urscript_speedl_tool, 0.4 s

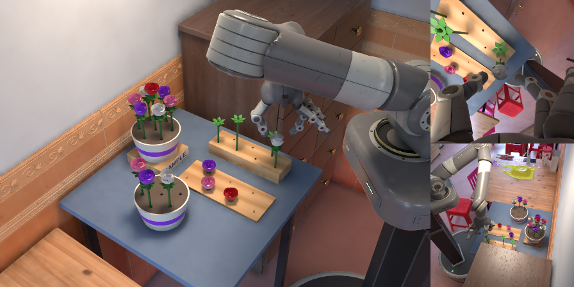R 182 855 1062, 4 100 0, 100 -4 3, 57, tips 0 -43 176, 30 125 157, 0 38 178, -30 124 157. Base. Camera 1827, 0 65 76, 100 0 0

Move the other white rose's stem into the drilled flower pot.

speedl(in_tool([0.001, -0.001, 0.015, 0.00, 0.00, 0.00]), a=5)
rq_move(170)
set_thumb([0.000, 0.000, 0.000])
set_index([0.000, 0.000, 0.000])
set_middle([0.000, 0.000, 0.000])
set_ring([0.000, 0.000, 0.000])
set_base([0.000, 0.000, 0.000])
